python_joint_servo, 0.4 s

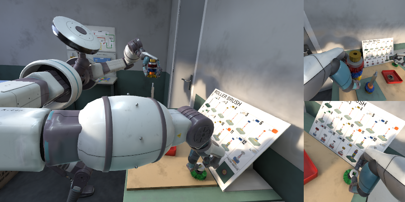R joints -20 101 51 100 97 -47 9, 734 -500 871, -5 12 -99, 98 19 -2, 13, tips 24 34 133, 26 80 135, 9 54 84. L joints 135 56 -67 133 82 -75 92, 591 47 1125, 0 -52 -85, -100 1 0, 47, tips 21 -24 153, 30 -92 155, 6 -92 154. Torso joints 284. Base. Camera 494 -872 1262, 11 94 -33, 99 -10 5
right.servo_j([-0.344, 1.757, 0.885, 1.749, 1.698, -0.825, 0.155])
right.gripper.move(0.013)
right.move_thumb(0.024, 0.034, 0.133)
right.move_index(0.026, 0.080, 0.135)
right.move_middle(0.009, 0.054, 0.084)
left.servo_j([2.352, 0.974, -1.164, 2.320, 1.426, -1.306, 1.601])
left.gripper.move(0.047)
left.move_thumb(0.021, -0.024, 0.153)
left.move_index(0.030, -0.092, 0.155)
left.move_middle(0.006, -0.092, 0.154)
torso.move(0.284)
base.move(0.000, 0.000, 0.000)

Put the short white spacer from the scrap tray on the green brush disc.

right.servo_j([-0.365, 1.764, 0.863, 1.757, 1.678, -0.786, 0.177])
right.gripper.move(0.010)
right.move_thumb(0.024, 0.036, 0.133)
right.move_index(0.026, 0.079, 0.134)
left.servo_j([2.353, 0.974, -1.163, 2.319, 1.427, -1.306, 1.600])
left.gripper.move(0.032)
left.move_thumb(0.024, -0.060, 0.143)
left.move_index(0.029, -0.069, 0.149)
left.move_middle(0.006, -0.079, 0.151)
